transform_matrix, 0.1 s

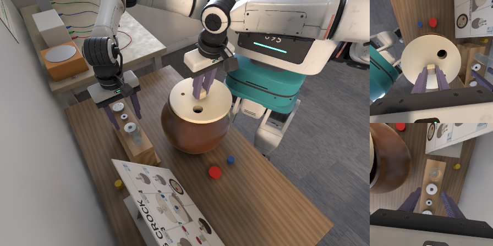R 501 -312 914, 0 0 -100, 91 -41 0, 68. L 330 -132 992, -7 -15 -99, 91 -42 0, 26. Base. Camera 748 75 1441, -51 -33 -80, -53 85 -1
right matrix: 0.412 0.911 -0.002 0.501 0.911 -0.412 0.004 -0.312 0.003 -0.004 -1.000 0.914; gripper: 0.068
left matrix: 0.411 0.909 -0.070 0.330 0.897 -0.417 -0.148 -0.132 -0.163 -0.002 -0.987 0.992; gripper: 0.026
base: 0.000 0.000 0.000

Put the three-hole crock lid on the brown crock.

right matrix: 0.412 0.911 -0.002 0.501 0.911 -0.412 0.004 -0.312 0.003 -0.003 -1.000 0.914
left matrix: 0.412 0.909 -0.068 0.323 0.896 -0.417 -0.155 -0.150 -0.169 0.002 -0.986 0.991; gripper: 0.000
